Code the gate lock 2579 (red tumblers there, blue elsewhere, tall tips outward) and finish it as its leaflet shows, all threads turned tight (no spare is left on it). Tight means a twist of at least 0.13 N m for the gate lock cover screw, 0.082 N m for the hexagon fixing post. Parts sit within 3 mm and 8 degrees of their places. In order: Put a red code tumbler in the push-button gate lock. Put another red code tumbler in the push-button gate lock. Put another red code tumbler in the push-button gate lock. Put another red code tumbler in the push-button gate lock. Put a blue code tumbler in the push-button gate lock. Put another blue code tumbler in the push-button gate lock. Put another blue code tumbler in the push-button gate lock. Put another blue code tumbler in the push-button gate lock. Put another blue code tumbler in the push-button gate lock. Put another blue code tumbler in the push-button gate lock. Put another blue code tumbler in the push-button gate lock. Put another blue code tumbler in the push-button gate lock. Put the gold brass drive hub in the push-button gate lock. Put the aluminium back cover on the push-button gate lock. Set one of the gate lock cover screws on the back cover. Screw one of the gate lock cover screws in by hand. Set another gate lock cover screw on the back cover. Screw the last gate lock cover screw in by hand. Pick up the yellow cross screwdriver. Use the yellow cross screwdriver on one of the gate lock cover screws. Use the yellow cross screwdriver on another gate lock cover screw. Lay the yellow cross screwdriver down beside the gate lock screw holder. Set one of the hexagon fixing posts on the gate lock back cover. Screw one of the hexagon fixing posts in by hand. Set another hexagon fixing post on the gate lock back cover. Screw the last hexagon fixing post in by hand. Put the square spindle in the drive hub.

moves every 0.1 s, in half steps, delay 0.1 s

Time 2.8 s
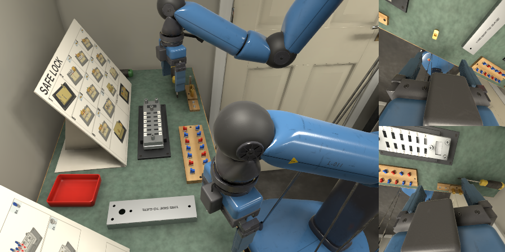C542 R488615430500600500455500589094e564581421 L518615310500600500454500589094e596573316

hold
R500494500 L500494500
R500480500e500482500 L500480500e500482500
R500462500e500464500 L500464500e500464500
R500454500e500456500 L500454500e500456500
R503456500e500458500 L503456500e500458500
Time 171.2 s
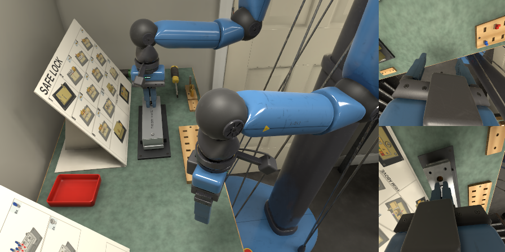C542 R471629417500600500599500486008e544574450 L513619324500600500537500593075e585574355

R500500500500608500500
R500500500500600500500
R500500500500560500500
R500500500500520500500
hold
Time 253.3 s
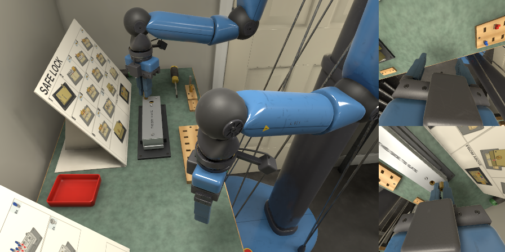C542 R466625427500600500424500565011e542574451 L513619324500600500537500593075e585574355

R500498500500604500500
R500498500500604500500
R500498500500604500500
R500498500499604499500
R500498500499604499500
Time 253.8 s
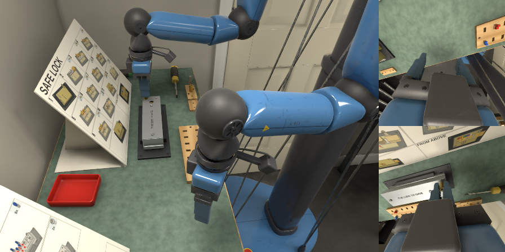C542 R466625427500600500514500599011e542574451 L513619324500600500537500593075e585574355

R500498500500604500500
R500498500500604500500
R500498500500604500500
R500498500500604500500
R500498500500604500500
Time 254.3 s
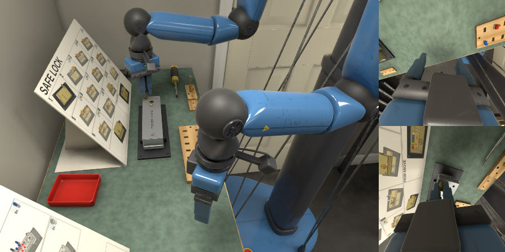C542 R466625426500600500591500541011e542574451 L513619324500600500537500593075e585574355

R500498500500604500500
R500498500499604499500
R500498500499604499500
R500498500500604500500
R500498500500604500500
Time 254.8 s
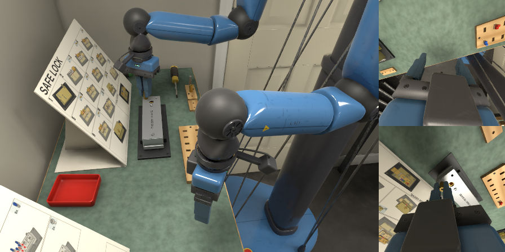C542 R466625426500600500584500445011e541574451 L513619324500600500537500593075e585574355

R500498500500596500500
R500498500500560500500
hold
hold
R500498500500500500500
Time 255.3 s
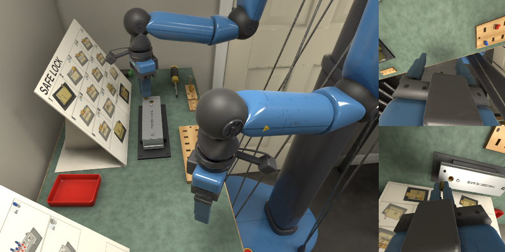C542 R466625427500600500550500413011e542574451 L513619324500600500537500593075e585574355

hold
R500498500500500500510
R500498500500500500507
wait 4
R501500501500492500500
R501500501500456500500
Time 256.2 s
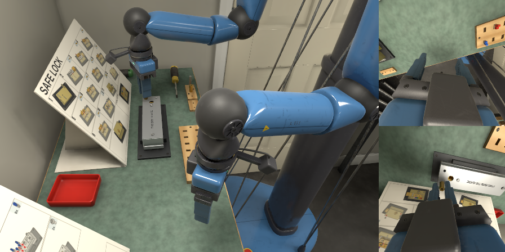C542 R466625427500600500552500415018e542574451 L513619324500600500537500593075e585574355

R501500499500418500500
R501498499500402500500
R500498500500398500500
R500500500500398500500
R500500500500400500500
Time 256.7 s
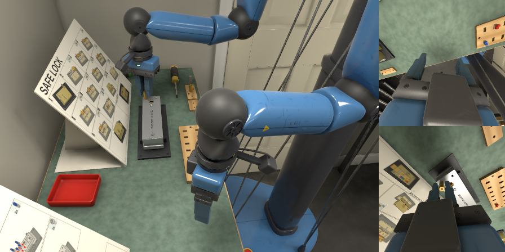C542 R466625426500600500599500488018e541574451 L513619324500600500537500593075e585574355

R500500500500400500500
R500500500500398500500
R500500500500398500500
R500498500500398500500
R500498500500398500500
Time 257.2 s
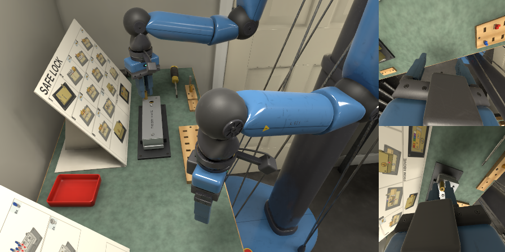C542 R466625426500600500565500576018e541574451 L513619324500600500537500593075e585574355

R500500500500398500500
R500500500500400500500
R501500501500400500500
R501500501500398500500
R500500500500398500500
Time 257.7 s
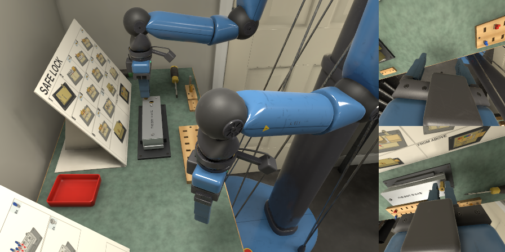C542 R466625427500600500473500596018e542574451 L513619324500600500537500593075e585574355

R500498500500398500500
R500498500500400500500
R500500500500400500500
R500500500500398500500
R500500500500398500500
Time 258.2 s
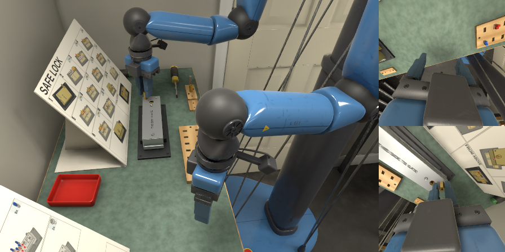C542 R466625427500600500405500531018e541574451 L513619324500600500537500593075e585574355

R500500500500398500500
R500498500500400500500
R500498500499398501500
R500500500499398501500
R501500501500404500500
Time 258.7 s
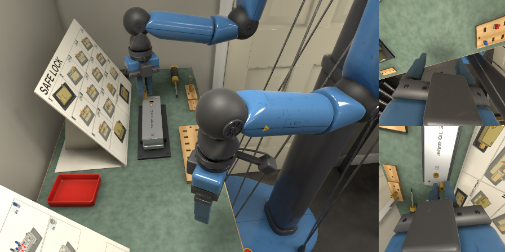C542 R466625426500600499421500438018e541574451 L513619324500600500537500593075e585574355

R500500500500428500500
R500500500500458500500
R500500500500482500500
hold
hold
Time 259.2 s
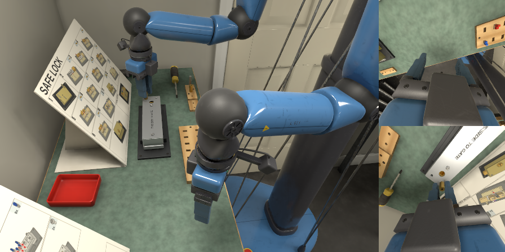C542 R466625427500600500450500414018e541574451 L513619324500600500537500593075e585574355

R500500500500500500482
hold
hold
hold
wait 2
R501500499500508500500
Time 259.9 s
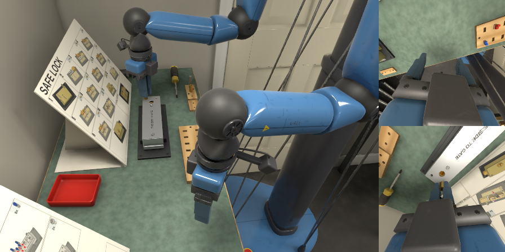C542 R466625427500600500450500413011e541574451 L513619324500600500537500593075e585574355

R501500499500546500500
R501500499500586500500
R501500499500604500500
R500500500500606500500
R500500500500608500500
